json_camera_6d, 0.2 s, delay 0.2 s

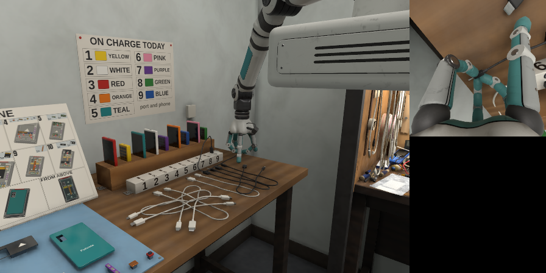R 153 71 1150, 1 97 23, -86 -11 50, 8, tips 0 -11 132, 95 -31 143, 7 10 132, -7 10 132, -90 -30 145. Base. Camera 354, -1 -97 -23
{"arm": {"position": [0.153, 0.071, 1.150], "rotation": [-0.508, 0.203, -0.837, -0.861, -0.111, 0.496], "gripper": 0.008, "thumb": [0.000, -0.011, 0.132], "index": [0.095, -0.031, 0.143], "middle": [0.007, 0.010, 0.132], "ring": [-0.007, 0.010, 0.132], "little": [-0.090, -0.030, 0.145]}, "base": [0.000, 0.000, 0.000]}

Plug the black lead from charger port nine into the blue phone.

{"arm": {"position": [0.174, 0.086, 1.140], "rotation": [-0.338, 0.222, -0.915, -0.941, -0.065, 0.332], "gripper": 0.000, "thumb": [0.000, -0.007, 0.129], "index": [0.099, -0.032, 0.140], "middle": [0.005, 0.007, 0.129], "ring": [-0.004, 0.007, 0.129], "little": [-0.090, -0.030, 0.145]}, "base": [0.000, 0.000, 0.000]}
